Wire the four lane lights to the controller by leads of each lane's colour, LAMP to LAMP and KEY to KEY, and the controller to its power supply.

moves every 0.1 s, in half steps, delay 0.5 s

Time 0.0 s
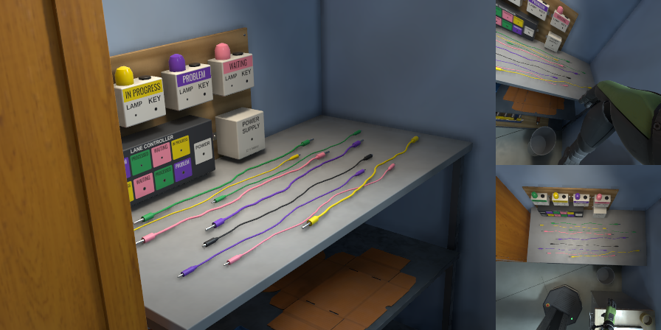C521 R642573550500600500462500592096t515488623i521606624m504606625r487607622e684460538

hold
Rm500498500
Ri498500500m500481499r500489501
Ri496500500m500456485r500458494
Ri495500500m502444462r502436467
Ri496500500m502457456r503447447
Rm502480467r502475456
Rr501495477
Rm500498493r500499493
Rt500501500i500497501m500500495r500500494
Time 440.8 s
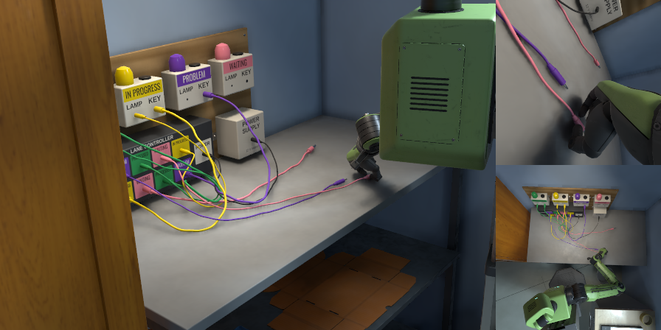C521 R575657628545585526450500586007t517531606i518564607m506543573r490540566e636593589

R500506500498500501500
hold
R503506500i501496501
hold
Rt501501500i501496501
Rt501502500i500496501
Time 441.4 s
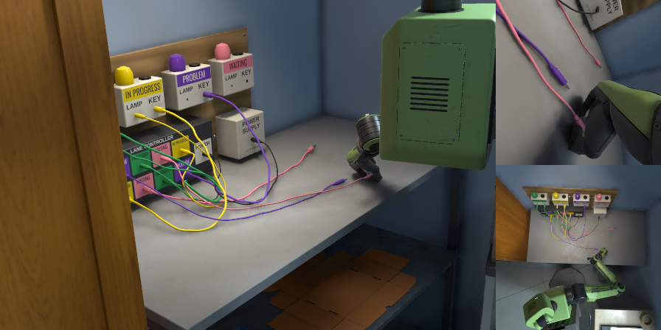C521 R574658628545586526450500586007t517531606i518564607m506543574r490540566e637593589

hold
Rt501503500i500496501
R504504502t501500500i500499500r500500499
R504494502500500497500t501503498i501496498m500500497r500500497
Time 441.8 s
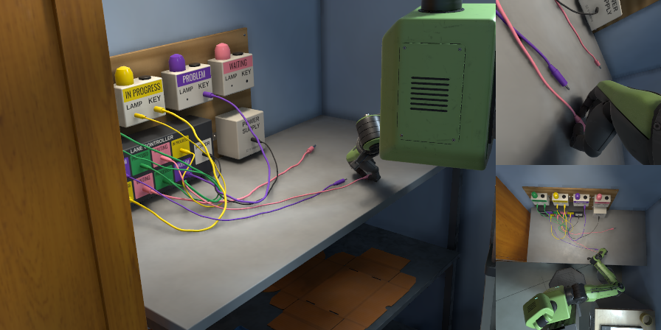C521 R574658627544586526450500586002t517534606i519560607m506543574r490540566e637593589

R504482502503500497500t501505497i501494497
R503460500509500498500t501504498i501495498m500500497r500500497
R498446501512500498500t500503499i500497499m500500497r500500497
R482436510512502495500t500502499m500500497
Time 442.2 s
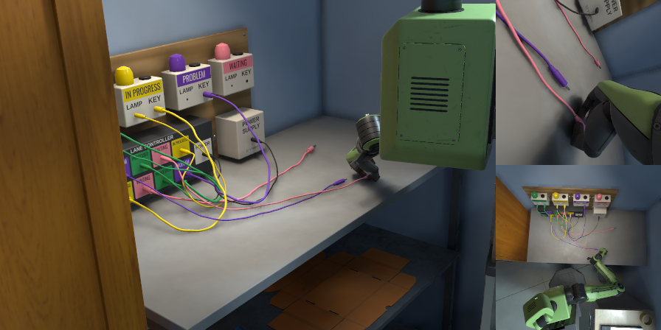C521 R574658627544586526450499586000t517536606i518558607m506543574r490540566e637593589

R467432523513506494500i500498499m500500497r500500497
R447430534509510495500t500503499m500500497r500500497
R435430541503512495500
R427428543496510495500i500497499m500501498r500501498
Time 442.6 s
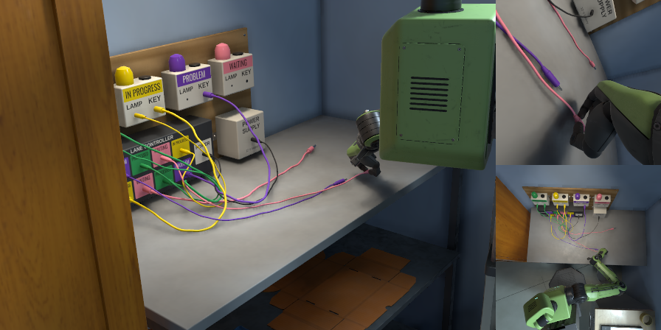C521 R574652628545584529450496586000t518536606i519558607m506543571r490540563e637590592

R422426547492508496500t501504498i501496498m500501498
R418424548487502497500t501505498i501495498m500501498r500501498
R416420549486498499500t500503499i500497499m500501498r500501499
R415418551483492501500
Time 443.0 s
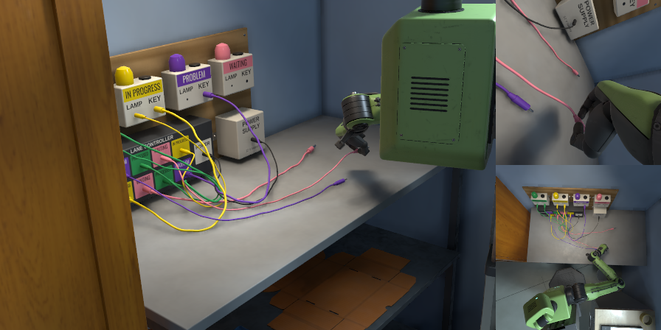C521 R566638633549581533454492588000t517536606i518558607m506543567r490540559e630593594

R413418552482486500500m501500500
R416422549479482500500i501496498m500500501
R421426546479480500500t501504498
R427432540480478498500t501505497i501495497m500500499r500501499
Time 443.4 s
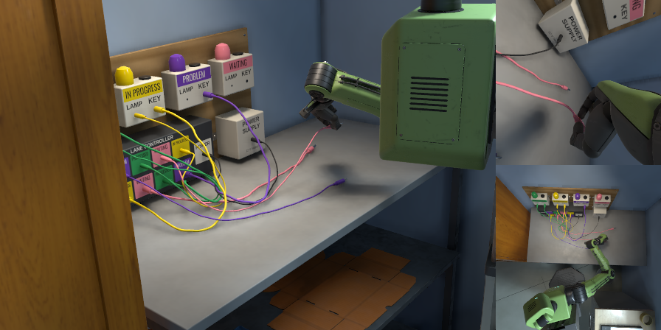C521 R549623642553581524458500591000t518536606i519558607m506544565r490541557e607605595

R437440534483476499500t501506497i501494497
R449450527486478499500t500507496i501493496
R461462519490482501500t501508496
R476478509496488501500
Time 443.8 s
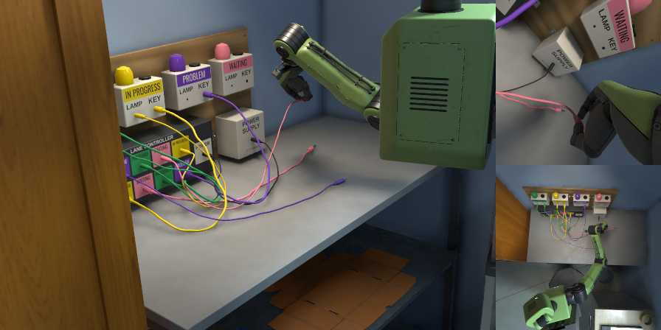C521 R531606652551584516450514585000t517536606i518557608m506545565r490542557e579602600

Rt501506497m500501499
R500500500t500504498i501496498
Rt500503498m500500501
Rr500500501
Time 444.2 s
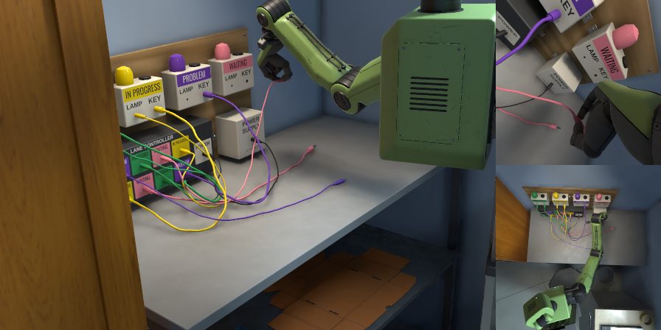C521 R520595659550586513438524575000t517536606i518557608m507545564r490543556e560590602

Rt500503499
Rm500500501r500499501
R501500502
hold
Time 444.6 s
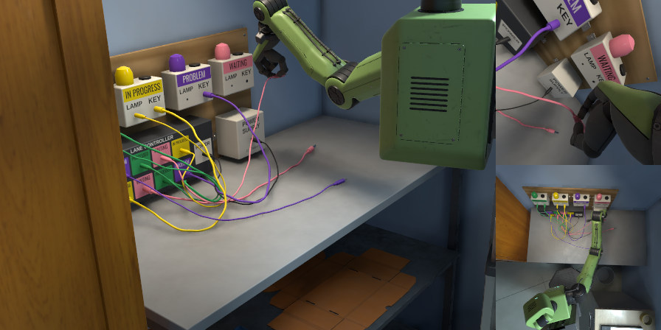C521 R517593660549586514434526571001t517536606i518557608m507545563r490543556e556587603

R500500500500500500500
hold
hold
hold
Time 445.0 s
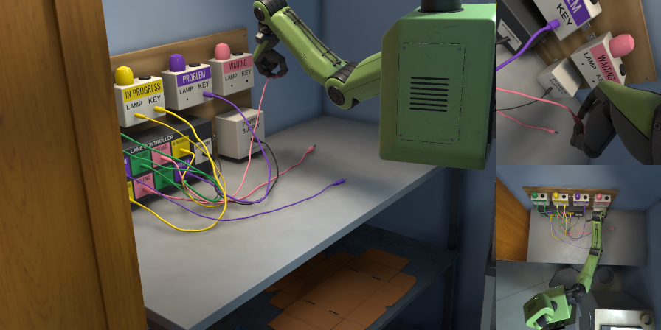C521 R517593660549586514435526571001t517535606i519557608m507545564r490543557e556587603

hold
hold
R494502500498488494500
R488506502497474487500
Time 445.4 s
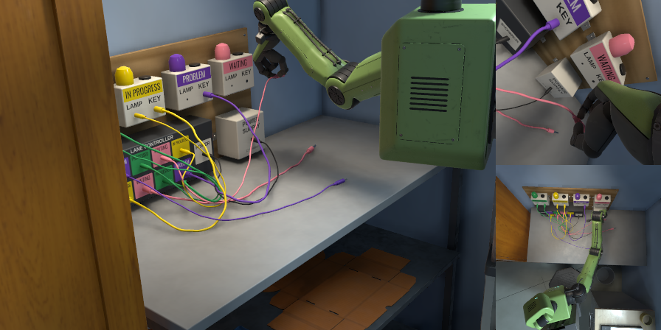C521 R517593660549586514435526571001t517535606i519557608m507545565r490542557e556587603

R481508503499464483500
R478508502497458481500
R477508504498454478500
R475508505498450476500
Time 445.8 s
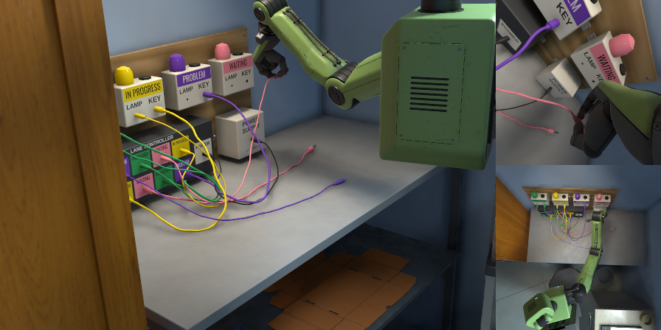C521 R517593660550586515434526571001t517535606i519557608m507545565r490542557e556587603

R474510503498446476500t501505498
R474510503499446474500t501506497i501495497m500500499r500501499
R474510503501446476500i501494497
R474512503501446476500t501507496i501493496
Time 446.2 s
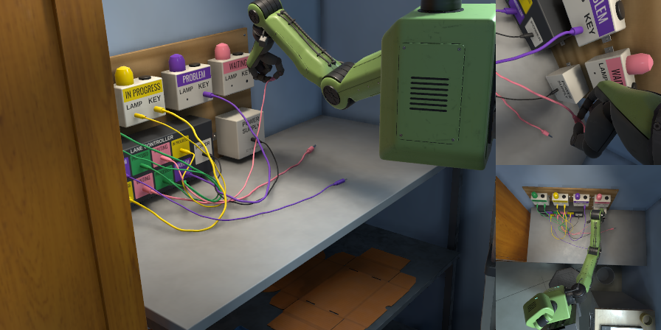C521 R514594661554580525423535553001t517535606i519557608m507545565r490542557e553586601

R474512503502444475500t501508496m500500499
R474512503502444475500t501507496r500500499
R474510503502446475500t500506497i501494497
R475508505502448475500i501495497
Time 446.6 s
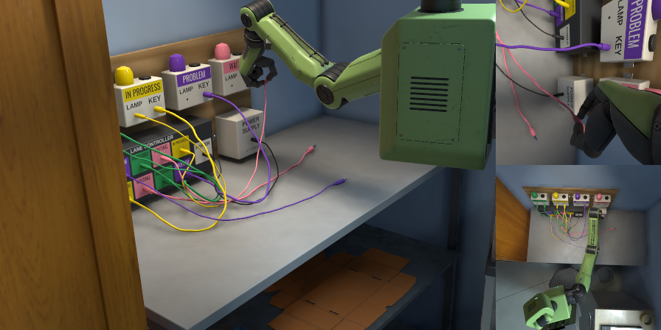C521 R509596663555570545417551522001t517536606i519557608m507545565r490542557e549586599

R476508502504450476500t500503498i501497498
R478510502503452479500m500500501r500500501
R481510503505458481500
R483506501503462482500m500500502r500499502
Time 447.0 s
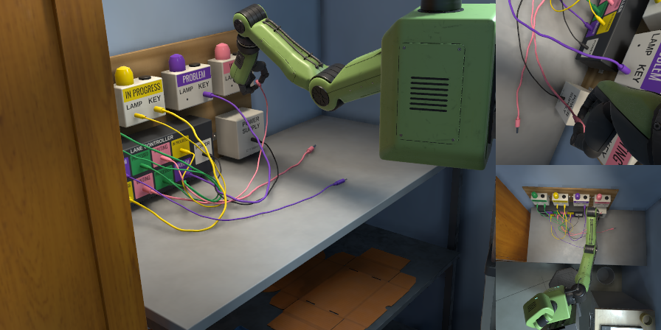C521 R502599665542559569427567487001t517535606i518557607m507545563r490543556e546586597

R486506502501470486500
R488504502502478490500
R493502501500486494500
hold
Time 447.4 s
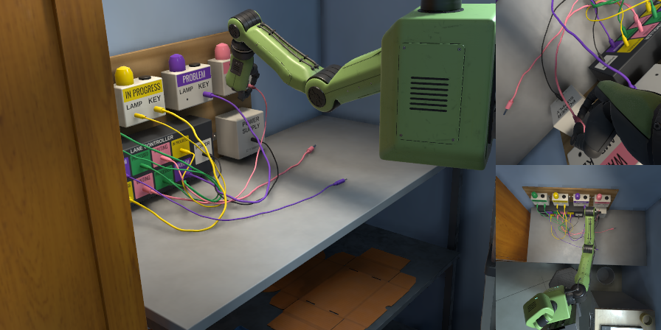C521 R497600666524552582448579466001t517535606i519557607m507545563r490543556e544586596

hold
hold
R495500504
R491498508500500503500
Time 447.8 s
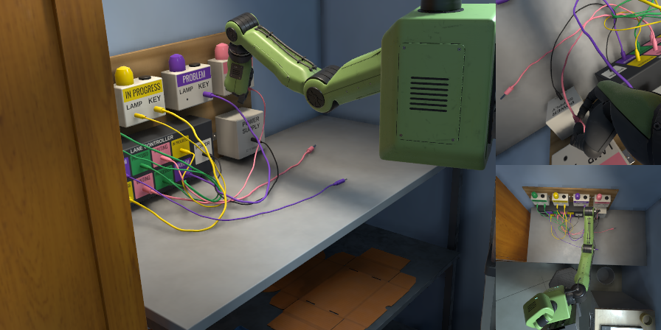C521 R494601667512549587464583458001t517535606i519557607m507545565r490542558e543586595

R488498510
R488498510497500503500
R491498508
R493498504
R494498502
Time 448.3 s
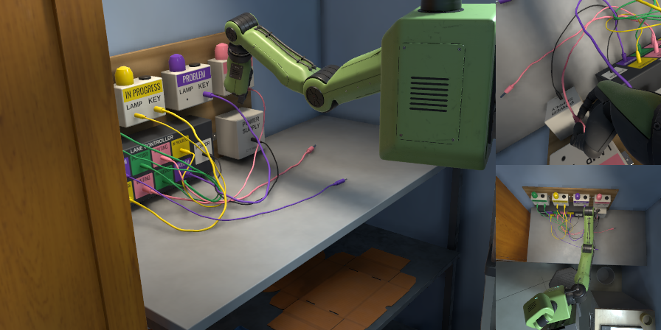C521 R493601667511549587465583457001t517535606i519557607m507545565r490542558e542586595

R495498504
R495500504498500501500
R495500504
R496498501
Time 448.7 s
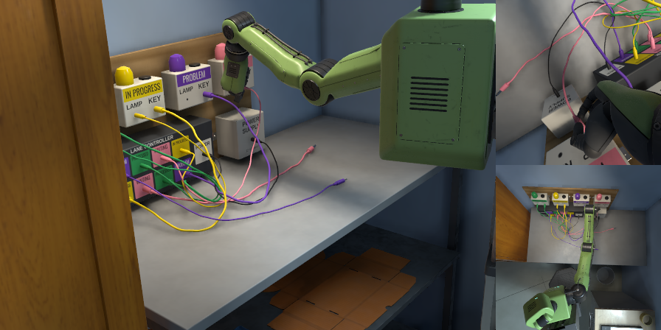C521 R491601669510550586464582456001t517535606i519557607m507545565r490542558e540582595

R496498498
R496498498
hold
hold
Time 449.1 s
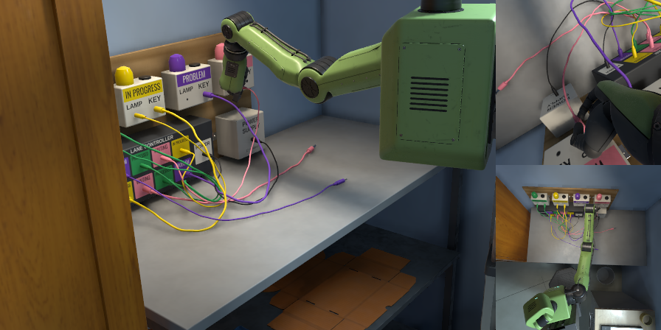C521 R490601670510551586463582456001t517535606i519557607m507545565r490542558e540580595

hold
Rt501506498i501494497r500500501
Rt501510496i501490495
R498500501t502511495i502489494m500500499r500501499
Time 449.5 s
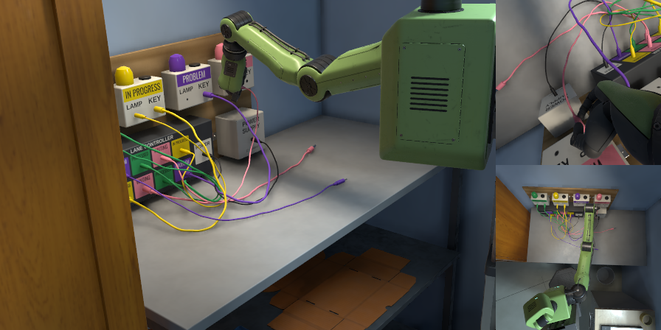C521 R489601670509551585463581455001t517535606i519557607m507545565r490542558e539580595

R497500503t501512494
R495498504498500501500i502489493m500500498r500501498
R495500504
hold
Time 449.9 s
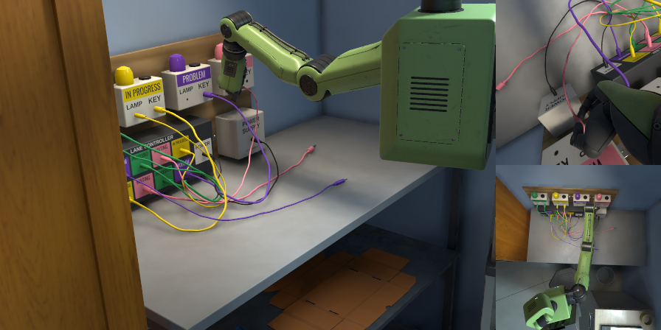C521 R489601670509551585463581455001t517535606i519557607m507545565r490542558e539580595

R495500504t501515492i503487492
Rt501517490i503485490
Rt501515492i503487492m500500499r500500499
Rt501517489i503485490
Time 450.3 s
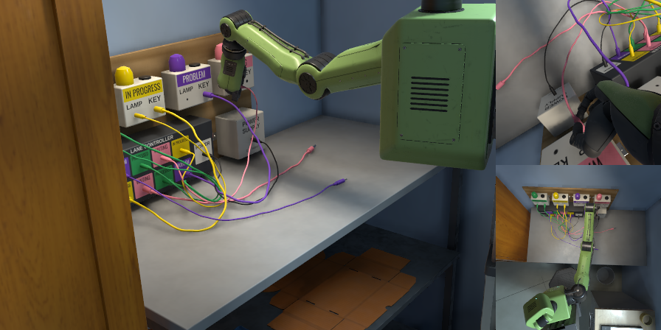C521 R488601670509552585462581455000t518535607i519557607m507545564r490543557e539578595

Rt500513493i502489493
Rt501516490i503486491
R497500503503500500500t500512493i502489493
R494500505505496503500t501515491i503487492
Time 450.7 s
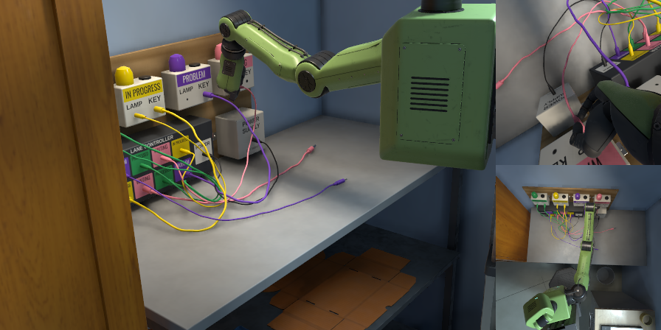C521 R488601671509552585462581455000t518535607i519557607m507545563r490543556e538577596

R492500506507494502500t501517489i503485490
R491500508507494502500t502520487i504483488
R491502508507494502500t501522485i504481486
R491502508508496504500t502524483i505480485
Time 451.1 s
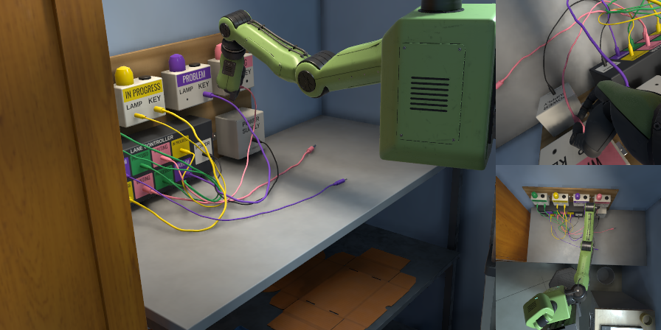C521 R488601671509552585462581455000t518535607i519557607m507545562r490543555e538577596

R491500508t502525482i505479485
R489500509501498502500
R488500510i505479485
R491502511498500501500
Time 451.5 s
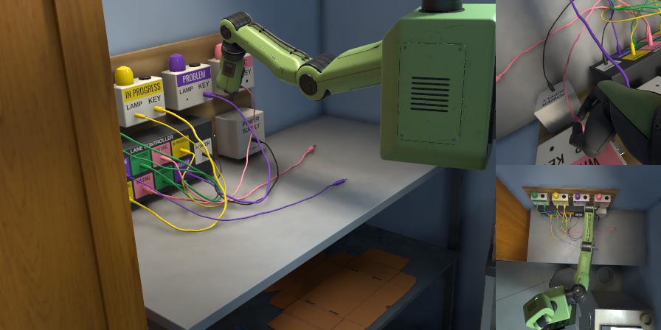C521 R487601671505548588463582457000t519535607i519557607m507545562r490543555e539579595

R493504514
R490504516
hold
hold
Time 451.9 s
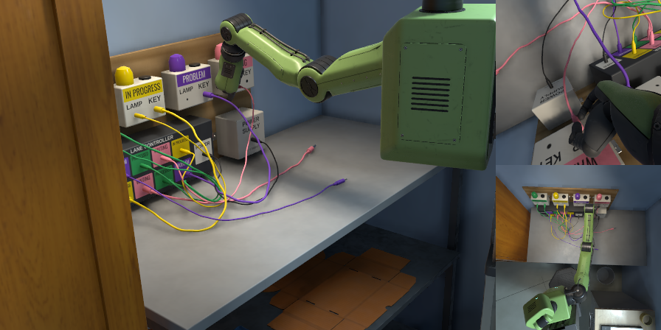C521 R485600672503546589462583459000t519535607i519556606m507545562r490543555e539580595

Rt502521485i503485492
Rt502518489i503487494m500500501r500500501
R504512507t499495503i499501504m500499512r500497511
Rt500504499i500497500m500499511r500497510
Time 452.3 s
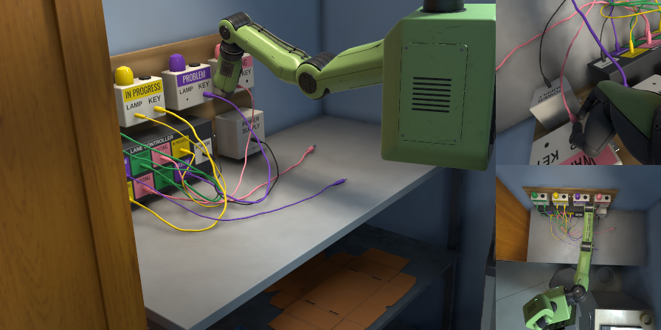C521 R484600672503546589461582458000t519536607i519555605m507545562r490543555e538578595

Rt500509496i501494498m500500505r500499505
R506512510t500506497i500499500m499500502r500500502
Rt500496501i499509502m499500502r500500502
R509512511t499489501i497516503r500500502
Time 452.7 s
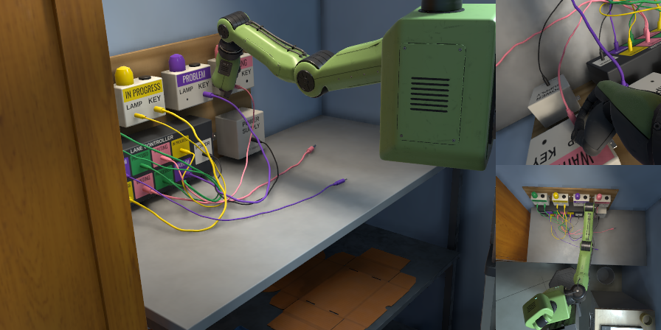C521 R483599673502546589461582458000t519541604i520550604m507545563r490543556e537577595

R506510508t499488501i497518503m500500502
R505502496i497516504r500500503
R502488480i499505501
R499480459i500499500r500499504
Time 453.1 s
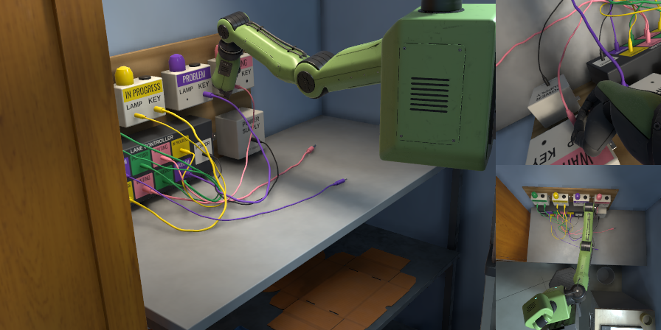C521 R483599673502546589461582458000t518539605i520550605m506544571r490541562e538578595

R499472443r500499502
R502474443498500501500r500499501
R505480456r500500499
R505492478
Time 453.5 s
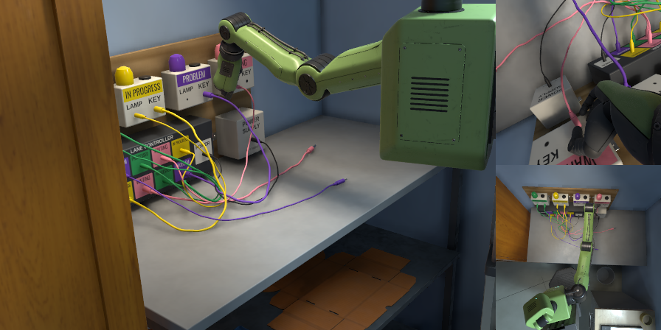C521 R484600672503546589462582458013t517528606i517569608m506543574r490541564e538579595

R502498493500500500500
hold
hold
R516496497501514507500
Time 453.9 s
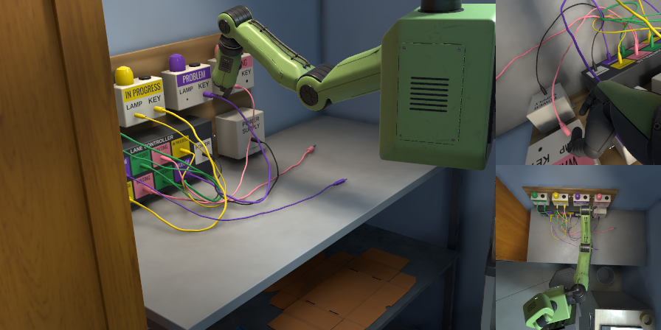C521 R484594661502547588461582458013t517527606i517567608m506543574r490540567e539584592

R533494493502528514500
R548492489501538520500
R555490485502544524500
R564490483503550529500
